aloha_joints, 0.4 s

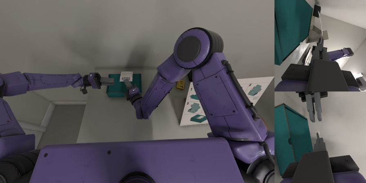R joints 115 -13 33 121 -141 -107 104, 464 48 163, 91 40 -12, 13 0 99, 0. L joints 102 47 33 92 57 -79 -24, 470 134 162, -5 -100 -4, 9 -5 99, 12. Torso joints 782. Base. Head -2 61. Camera 114 -1 679, 48 -2 -88, -4 -100 0
[1.785, 0.826, 0.568, 1.599, 0.987, -1.384, -0.424, 0.13, 2.014, -0.232, 0.579, 2.113, -2.453, -1.875, 1.809, 0.00, 0.782, 0.000, 0.000, 0.000, -0.038, 1.069]

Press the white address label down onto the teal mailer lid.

[1.869, 0.496, 0.546, 1.252, 0.681, -1.625, -0.382, 0.13, 1.913, -0.226, 0.550, 2.058, -2.487, -1.913, 1.806, 0.00, 0.781, 0.000, 0.000, 0.000, -0.035, 1.068]
